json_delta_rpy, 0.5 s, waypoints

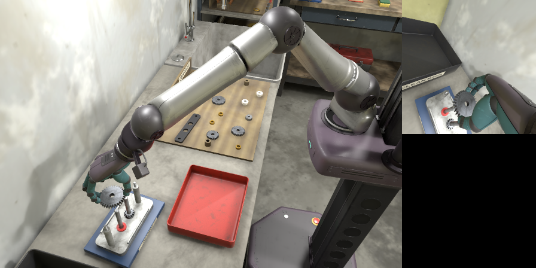R 662 386 1046, 1 1 -100, 92 39 1, 54, tips 15 11 124, 24 80 125, 6 80 125, -10 43 56, -22 42 51. Base. Camera 357 810 1697, 13 -72 -68, -98 -20 1

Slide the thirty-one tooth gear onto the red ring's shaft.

{"arm": {"position": {"x": -2.1, "y": 2.6, "z": -73.0}, "grip": 0.41, "thumb": {"thumb_x": 0.0, "thumb_y": 17.0, "thumb_z": -2.0}, "index": {"index_x": -1.0, "index_y": -9.0, "index_z": -1.0}, "middle": {"middle_x": 0.4, "middle_y": -8.7, "middle_z": -2.0}, "ring": {"ring_x": -0.1, "ring_y": 0.3, "ring_z": -0.1}, "little": {"little_x": 0.7, "little_y": -0.8, "little_z": 0.7}}, "base": {"forward": -0.2, "left": 0.0, "turn_left": 0.0}}
